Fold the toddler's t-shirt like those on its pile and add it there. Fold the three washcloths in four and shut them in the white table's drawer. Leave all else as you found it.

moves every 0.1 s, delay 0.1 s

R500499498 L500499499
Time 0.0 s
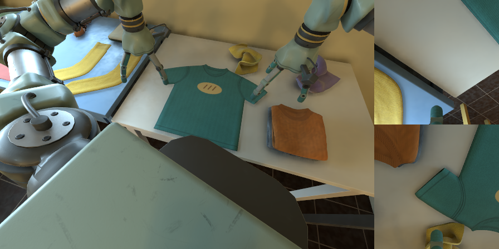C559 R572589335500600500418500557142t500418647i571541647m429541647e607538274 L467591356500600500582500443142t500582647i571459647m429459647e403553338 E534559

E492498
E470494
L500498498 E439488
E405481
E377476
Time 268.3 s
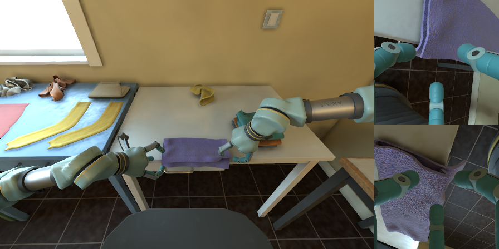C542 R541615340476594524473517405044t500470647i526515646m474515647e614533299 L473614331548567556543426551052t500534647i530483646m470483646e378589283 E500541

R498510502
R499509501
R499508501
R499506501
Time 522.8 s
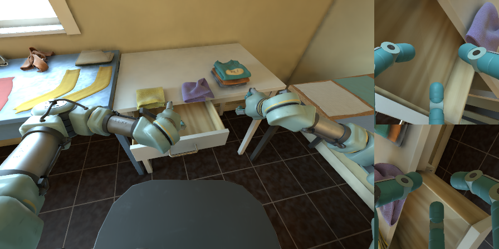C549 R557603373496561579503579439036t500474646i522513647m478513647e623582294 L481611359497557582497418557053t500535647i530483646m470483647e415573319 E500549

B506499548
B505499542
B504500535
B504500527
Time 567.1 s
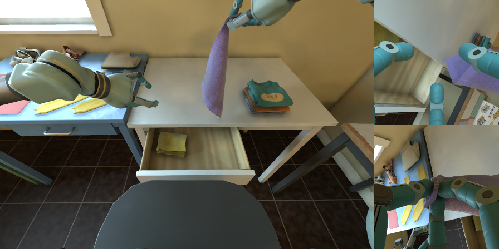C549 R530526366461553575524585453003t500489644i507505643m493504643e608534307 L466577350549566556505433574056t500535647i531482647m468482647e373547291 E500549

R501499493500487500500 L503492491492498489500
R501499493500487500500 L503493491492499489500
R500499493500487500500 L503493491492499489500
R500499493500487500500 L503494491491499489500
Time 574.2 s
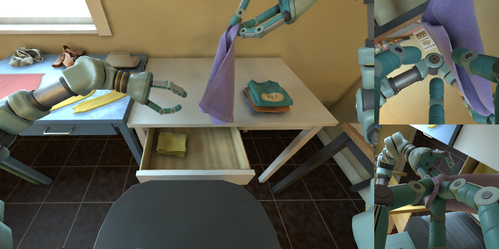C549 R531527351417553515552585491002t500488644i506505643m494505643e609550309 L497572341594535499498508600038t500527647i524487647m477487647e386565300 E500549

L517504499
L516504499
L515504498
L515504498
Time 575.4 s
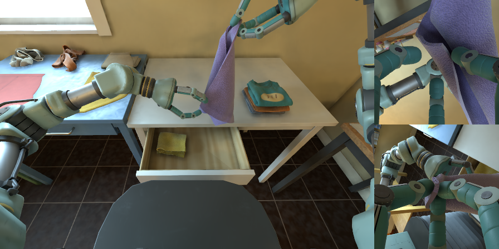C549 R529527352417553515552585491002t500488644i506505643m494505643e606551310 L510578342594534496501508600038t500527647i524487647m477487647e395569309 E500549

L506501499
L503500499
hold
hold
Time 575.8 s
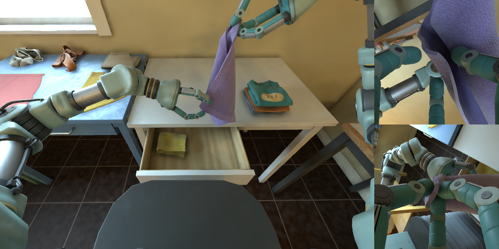C549 R529527352417553515552585491002t500488644i506505643m494505643e606551310 L512579342594534496501508600038t500527647i524487647m477487647e396569310 E500549

hold
hold
hold
hold
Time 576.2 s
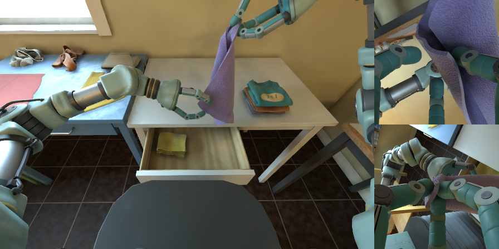C549 R529527352417553515552585491002t500488644i506505643m494505643e606551310 L512579342594534496501508600038t500527647i524487647m477487647e396569310 E500549

L499498499
hold
hold
hold
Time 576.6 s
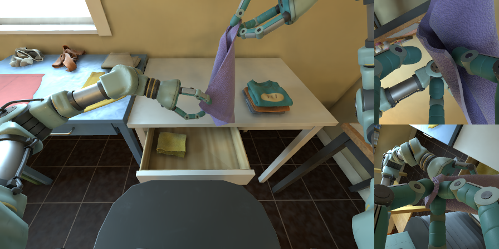C549 R529527352417553515552585491002t500488644i506505643m494505643e606551310 L512579342594534496501508600038t500527647i524487647m477487647e396569310 E500549

hold
hold
hold
hold
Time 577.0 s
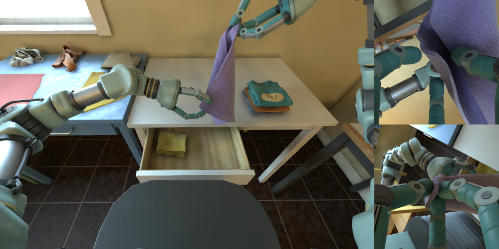C549 R529527352417553515552585491002t500488644i506505643m494505643e606551310 L512579342594534496501508600038t500527647i524487647m477487647e396569310 E500549

hold
hold
hold
hold
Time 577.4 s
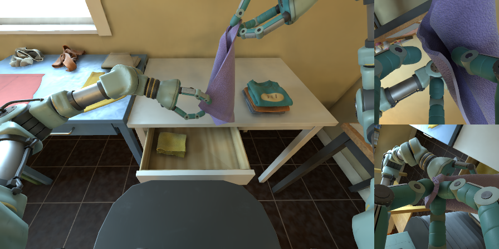C549 R529527352417553515552585491002t500488644i506505643m494505643e606551310 L512579342594534496501508600038t500527647i524487647m477487647e396569310 E500549

hold
hold
hold
hold
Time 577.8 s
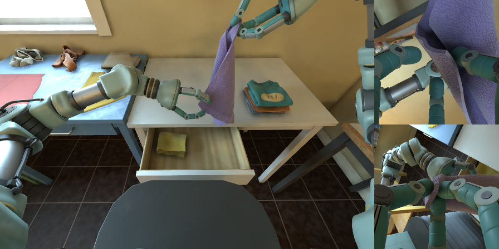C549 R529527352417553515552585491002t500488644i506505643m494505643e606551310 L512579342594534496501508600038t500527647i524487647m477487647e396569310 E500549

hold
hold
hold
hold
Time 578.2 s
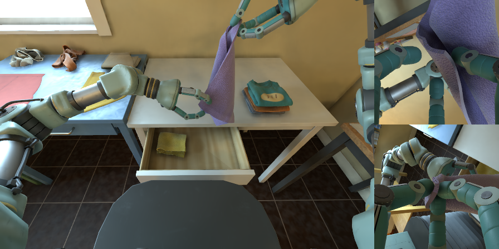C549 R529527352417553515552585491002t500488644i506505643m494505643e606551310 L512579342594534496501508600038t500527647i524487647m477487647e396569310 E500549

hold
hold
hold
hold
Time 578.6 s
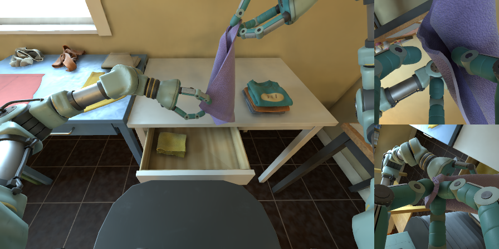C549 R529527352417553515552585491002t500488644i506505643m494505643e606551310 L512579342594534496501508600038t500527647i524487647m477487647e396569310 E500549

hold
hold
hold
hold
hold
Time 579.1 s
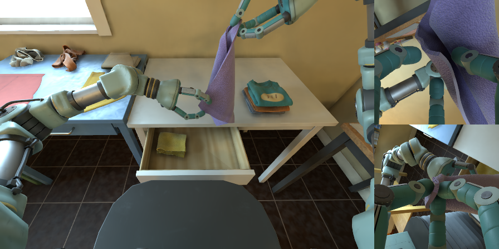C549 R529527352417553515552585491002t500488644i506505643m494505643e606551310 L512579342594534496501508600038t500527647i524487647m477487647e396569310 E500549

hold
Lt500499500i499501500m502501500
L500499499t500495499i494503498m506504498
Lt500499500i499500500m501501500
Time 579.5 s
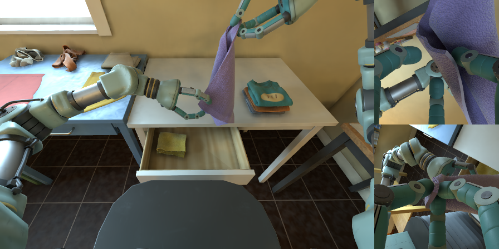C549 R529527352417553515552585491002t500488644i506505643m494505643e606551310 L512579342594534496501508600037t500526647i523487647m478487647e396569310 E500549

Lt500494498i493504497m507504497
Lt500501500i501499501m499499501
L500498499t500496499i496502499m505502499
Lt500493497i491505496m509505496
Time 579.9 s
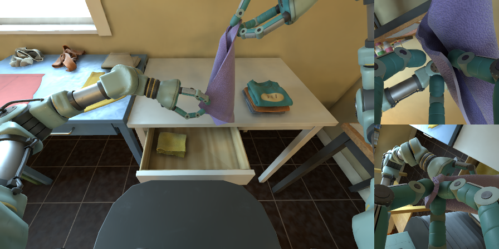C549 R529527352417553515552585491002t500488644i506505643m494505643e606551310 L512579342594534496501508600028t500523646i519489645m482490646e396569310 E500549

Lt500488495i485508493m515508492
L501499499t500500502i501500502m498499502
L501499500t500502502i502499502m498499502
Lt500498500i498502500m503502500
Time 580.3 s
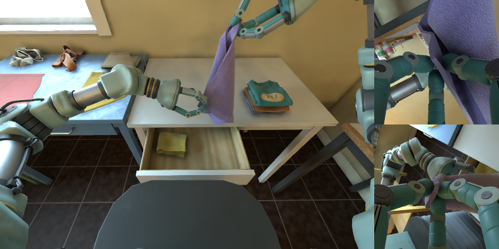C549 R529527352417553515552585491002t500488644i506505643m494505643e606551310 L512579342594534496501508600013t500516644i512493643m489493643e397569310 E500549

Lt500503501i504498502m495497502
hold
Lt500504502i504497503m496498503
L500498499t500496499i495503498m506504498
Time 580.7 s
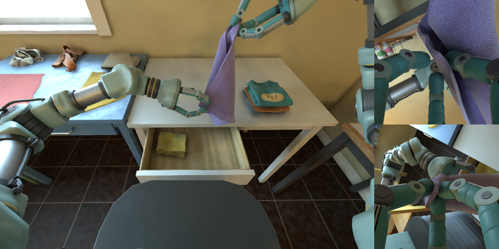C549 R529527352417553515552585491002t500488644i506505643m494505643e606551310 L513579343594534496501508600021t500520646i516491646m485491645e397569310 E500549

Lt500490496i487507494m513508494
Lt500488495i485509492m515509492
hold
L500499499t500492497
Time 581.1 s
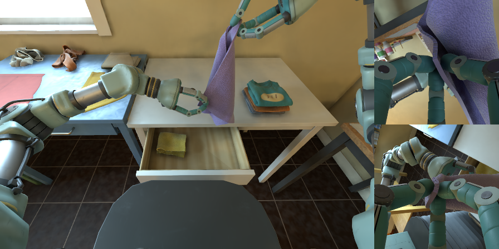C549 R529527352417553515552585491002t500488644i506505643m494505643e606551310 L513579343594534496501508600004t500513644i508495643m495496642e397569310 E500549

Li492505495m506505496
L501499500i492505495m506505496
Lt500492496i491506495
L501498500m506506496
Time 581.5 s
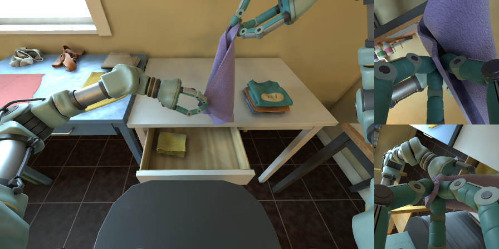C549 R529527352417553515552585491002t500488644i506505643m494505643e606551310 L513579343594534496501508600003t500513644i507495643m496495642e397569311 E500549

L501498501e502497502
L501498501t500491496
hold
Lm507506496
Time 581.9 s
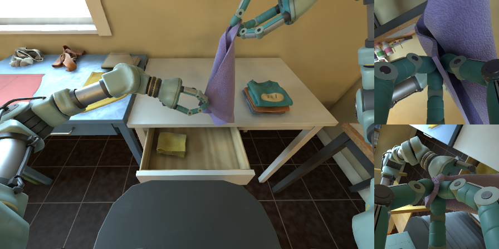C549 R529527352417553515552585491002t500488644i506505643m494505643e606551310 L513578343594534496501508600002t500513644i507495643m496496642e398568311 E500549

hold
Lm507506495
Lt500490496i490506495
hold
Li490506494
Lt500490495i489507494m508507495
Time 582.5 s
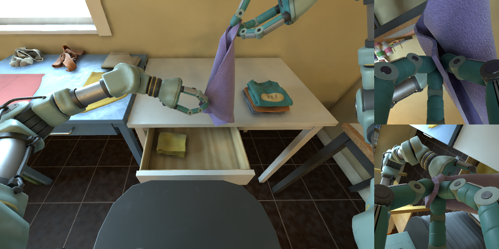C549 R529527352417553515552585491002t500488644i506505643m494505643e606551310 L513578344594534496501508600002t500513645i507495644m496496643e398568311 E500549

hold
Lt500489495i489507493
hold
Lm509507494
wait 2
R500500499500502500500e497504502 L498497499501499501500
R499501498500504500500e497506502 L496496499503498503500
R499502498500507500500e498510501 L492493499505497506500
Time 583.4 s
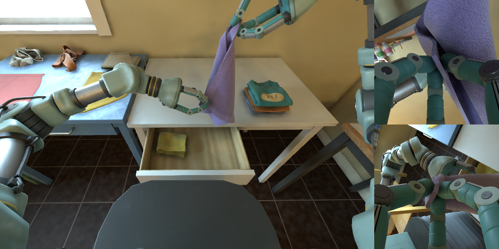C549 R529527353417553516552585490002t500488644i506505643m494505643e606551310 L513578344594535497500508600002t500513646i507495644m496496643e398568311 E500549

R499503497500509500500 L489491499506496508500t500488494
R499504496500512500500e502511498 L486489500508496510500
R499506496499514499500 L484488501509495511500
R499506496499515500500 L484487501510494512500
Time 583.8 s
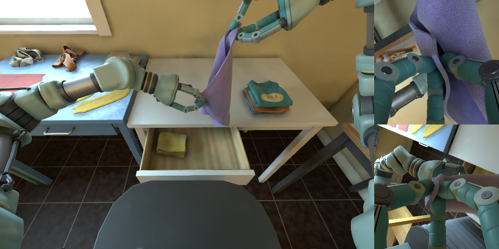C549 R529529352419553525551585484002t500489644i506505643m495505643e606554310 L509576344590544504495500600002t500513646i507495644m496496643e394561310 E500549

R499506497499515500500 L483487501510494513500
R499506497500515500500 L483487501510494513500
R499506496500515499500 L483487501510494513500i489508493
R499506496500515499500 L483487501510494513500
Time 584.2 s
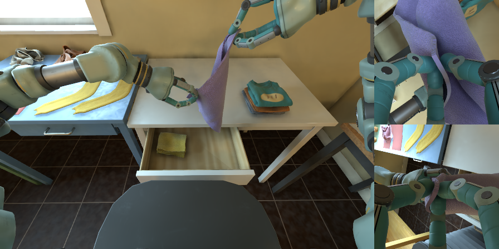C549 R528532352425554539547584474002t500489644i506505643m495505643e609556308 L503573345582555516489487599002t500513646i507495644m496496643e391549309 E500549

R499506497500515499500e508494494 L484487501510494513500
R498506497500515500500 L484488501510494513500
R498507497499515500500m508493495 L484488500510494512500
R499507497499516500500 L484488501510494512500
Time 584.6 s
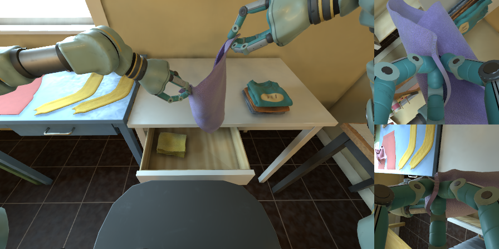C549 R528535352434554552542584466002t500489644i506505643m495505643e612554306 L497569347571564529485473595002t500513646i507495644m496496643e390538307 E500549

R499507497499516500500 L484488501510494513500
R498507496500515499500 L485488500510494513500
R498507496500515499500 L485487500510494513500i489507493
R498507497500515499500 L486488500510494513500
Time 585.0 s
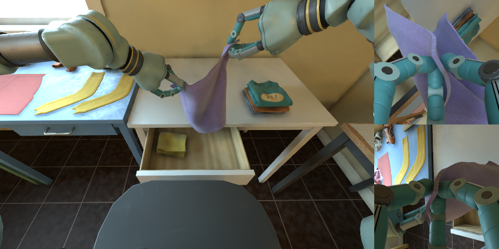C549 R528538351445555563536583458002t500488645i506505643m495505643e613551305 L492565348558570542484460590002t500513646i507495644m496496643e390529305 E500549

R498508497500515500500 L486488500510494513500
R498508497499515500500 L487488500510494513500
R498508497499515500500 L487488500510494512500
R498508497499516499500 L487488500511494512500
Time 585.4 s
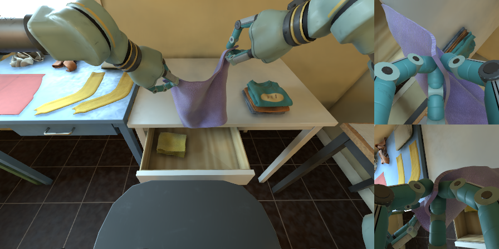C549 R528541351457556571528583452002t500488645i506505643m495505643e612547306 L486562349544572554485447583002t500513646i507495644m496496643e391521303 E500549

R497509497500516499500 L486489499510494513500
R497509497500516499500 L487488499510494513500
R498509497500515500500 L487488500510494513500
R498509497499515500500 L487488500510494513500
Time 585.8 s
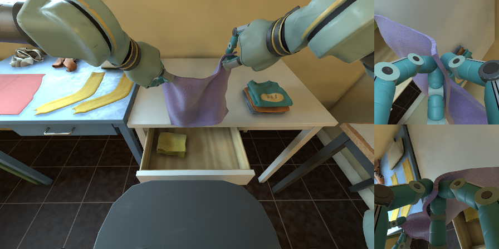C549 R528544351472556578519583447002t500488645i506505643m495505643e609540308 L481558349529570565488435575002t500513646i507495644m496497643e395513302 E500549

R498509498499515500500 L487489500510494513500
R497509498499515499500 L487489500510494512500
R497509498499515499500 L488489500510494512500
R497508497499514499500 L488490500510494511500
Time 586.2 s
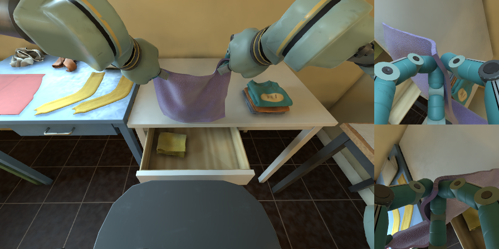C549 R527548351486557581509582444002t500488645i506505643m496505643e604532310 L476555350514565575493425566002t500513646i507496644m496497643e399505300 E500549

R498507498500513500500 L490491499508495511500
R499505498500510500500 L492493499507496508500
R499503498500508500500e489494505 L494494499505497506500
hold
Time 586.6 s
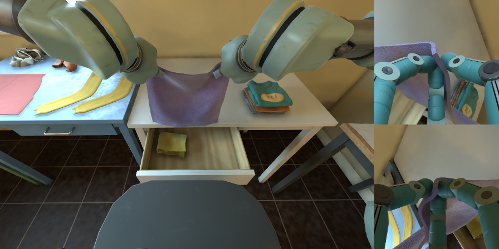C549 R527551350498557582501582443002t500488645i507505643m496505643e598524311 L473552350502559581499419559002t500513646i507496644m496497643e404499299 E500549

L498497499501499502500
R500499499
hold
hold
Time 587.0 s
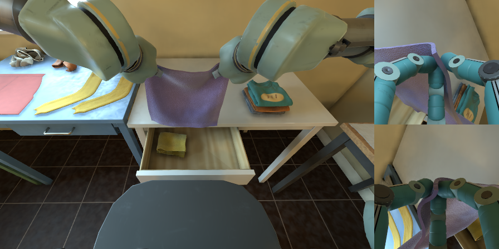C549 R527551350500557582500582443002t500488645i507505643m496505643e596523312 L472551350500557582500418557002t500513646i507496644m496497643e405497298 E500549

hold
hold
hold
hold
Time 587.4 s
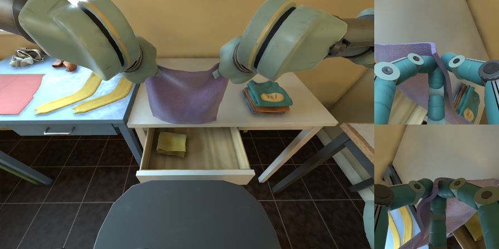C549 R527551350500557582500582443002t500488645i507505643m496505643e596523312 L472551350500557582500418557002t500513646i507496644m496497643e405497298 E500549

hold
hold
hold
L500499499
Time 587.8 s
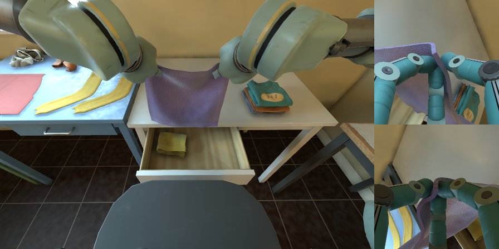C549 R527551350500558582500582442002t500488645i507505643m496505643e596523312 L472551350500557582500418557002t500513646i507496644m496497643e405497298 E500549

hold
hold
hold
hold
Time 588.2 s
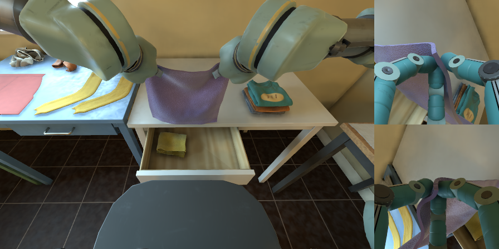C549 R527551350500558582500582442002t500488645i507505643m496505643e596523312 L472551350500557582500418557002t500513646i507496644m496497643e405497298 E500549

hold
hold
hold
hold
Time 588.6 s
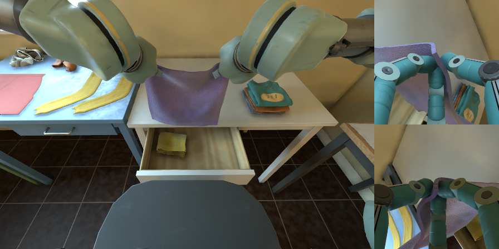C549 R527551350500558582500582442002t500488645i507505643m496505643e596523312 L472551350500557582500418557002t500513646i507496644m496497643e405497298 E500549

hold
hold
hold
hold
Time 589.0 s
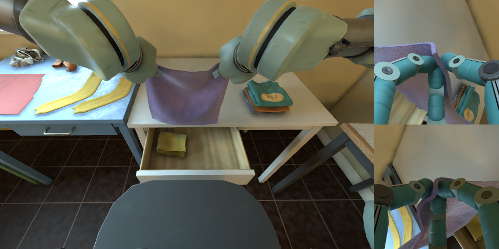C549 R527551350500558582500582442002t500488645i507505643m496505643e596523312 L472551350500557582500418557002t500513646i507496644m496497643e405497298 E500549

hold
hold
hold
hold
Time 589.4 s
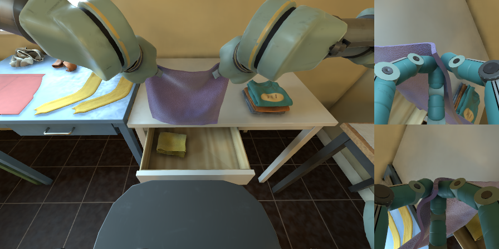C549 R527551350500558582500582442002t500488645i507505643m496505643e596523312 L472551350500557582500418557002t500513646i507496644m496497643e405497298 E500549

hold
hold
hold
hold
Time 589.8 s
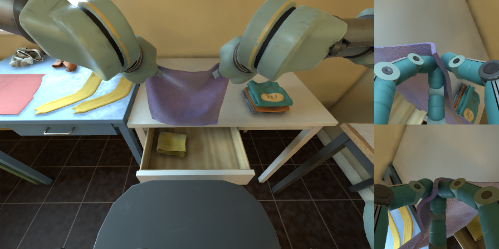C549 R527551350500558582500582442002t500488645i507505643m496505643e596523312 L472551350500557582500418557002t500513646i507496644m496497643e405497298 E500549

hold
hold
hold
hold
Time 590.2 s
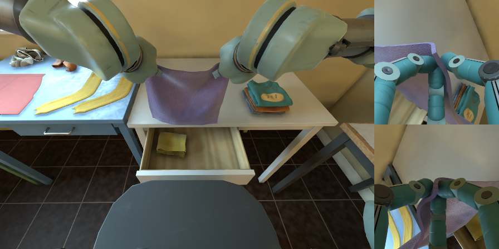C549 R527551350500558582500582442002t500488645i507505643m496505643e596523312 L472551350500557582500418557002t500513646i507496644m496497643e405497298 E500549

R500500498 L500500498499500500500
R500501497498500500500 L499502497498500500500
R501504495497500500500 L498504495497500500500
R502505493495500500500 L497505494496500500500
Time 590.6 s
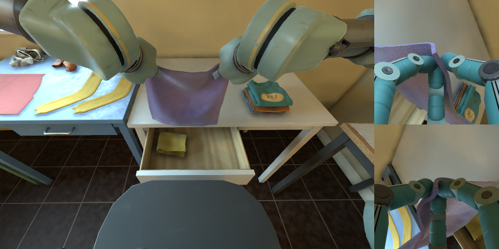C549 R527552350500558581500581442002t500488645i507505643m496505643e596523312 L472552350500559581500419559002t500513646i507496644m496497643e405497298 E500549

R503507492494500500500 L497507492494500500500
R503508492493500500500t500510496 L497508492493500500500
R503510493493500500500 L497510493493500500500
R502511495493500500500i490493494 L497511495493500500500
